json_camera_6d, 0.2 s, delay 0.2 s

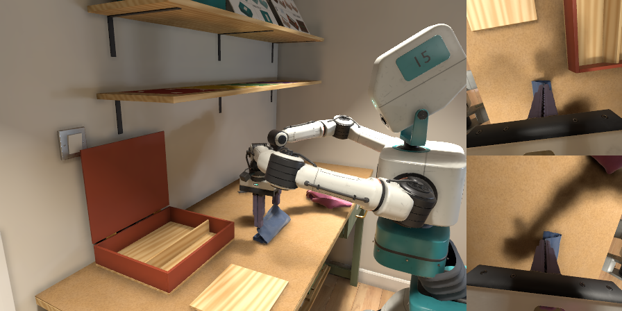R 173 183 1350, 1 97 25, 87 11 -48, 2. L 90 239 1188, 1 97 25, -87 -11 48, 2. Base. Camera 596, -1 -97 -25
{"right": {"position": [0.173, 0.183, 1.350], "rotation": [0.497, -0.220, 0.840, 0.868, 0.114, -0.484], "gripper": 0.002}, "left": {"position": [0.090, 0.239, 1.188], "rotation": [-0.494, 0.219, -0.841, -0.869, -0.112, 0.481], "gripper": 0.002}, "base": [0.000, 0.000, 0.000]}

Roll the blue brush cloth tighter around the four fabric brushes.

{"right": {"position": [0.171, 0.183, 1.351], "rotation": [0.497, -0.221, 0.839, 0.868, 0.115, -0.484], "gripper": 0.003}, "left": {"position": [0.089, 0.239, 1.189], "rotation": [-0.494, 0.217, -0.842, -0.869, -0.114, 0.481], "gripper": 0.004}, "base": [0.000, 0.000, 0.000]}
